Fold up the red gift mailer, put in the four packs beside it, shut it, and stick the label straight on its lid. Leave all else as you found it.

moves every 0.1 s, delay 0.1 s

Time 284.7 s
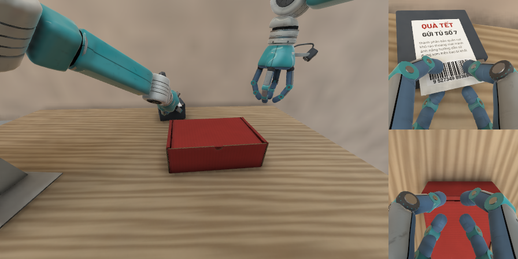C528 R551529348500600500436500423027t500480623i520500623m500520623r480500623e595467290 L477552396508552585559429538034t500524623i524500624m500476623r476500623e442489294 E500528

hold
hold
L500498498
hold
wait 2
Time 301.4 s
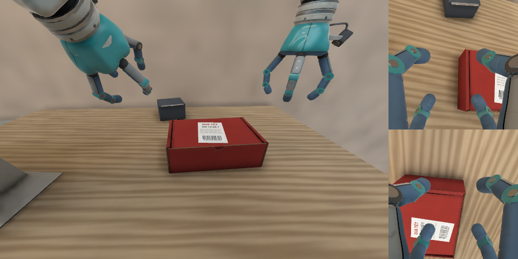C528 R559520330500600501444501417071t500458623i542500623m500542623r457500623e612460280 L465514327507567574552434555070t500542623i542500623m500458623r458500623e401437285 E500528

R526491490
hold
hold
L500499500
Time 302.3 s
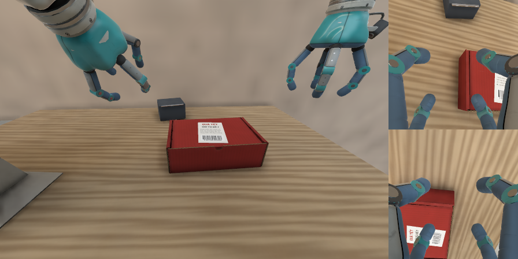C528 R565518327500600500444500417071t500458623i542500623m500542623r457500623e617458276 L464513326507567574552434555070t500542623i542500623m500458623r458500623e400436284 E500528

hold
hold
hold
hold
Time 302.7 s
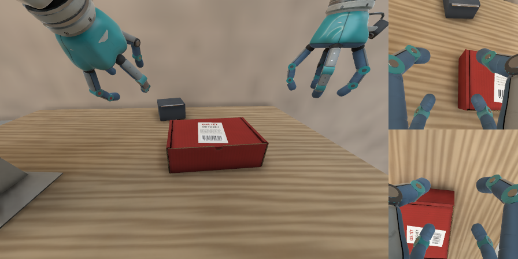C528 R565518327500600500444500417071t500458623i542500623m500542623r457500623e617458276 L464513326507567574552434555070t500542623i542500623m500458623r458500623e400436284 E500528

hold
hold
hold
hold
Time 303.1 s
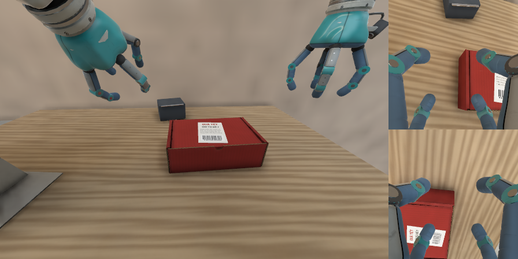C528 R565518327500600500444500417071t500458623i542500623m500542623r457500623e617458276 L464513326507567574552434555070t500542623i542500623m500458623r458500623e400436284 E500528

done
